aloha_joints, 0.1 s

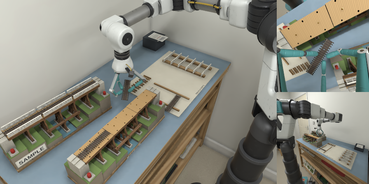R joints 77 62 -86 98 -98 83 -135, 491 -292 128, 0 0 -100, 99 -15 0, 25, tips 0 -24 167, 13 11 165, -13 11 165. Torso joints 486. Base. Camera 500 480 817, -7 -75 -66, -100 9 0
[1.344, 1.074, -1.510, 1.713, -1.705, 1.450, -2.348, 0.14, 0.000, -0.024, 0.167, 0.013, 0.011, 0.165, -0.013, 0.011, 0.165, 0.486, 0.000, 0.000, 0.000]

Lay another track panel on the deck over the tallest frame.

[1.373, 0.964, -1.501, 1.706, -1.700, 1.496, -2.040, 0.06, 0.000, -0.015, 0.163, 0.011, 0.006, 0.163, -0.012, 0.006, 0.163, 0.485, 0.000, 0.000, 0.000]
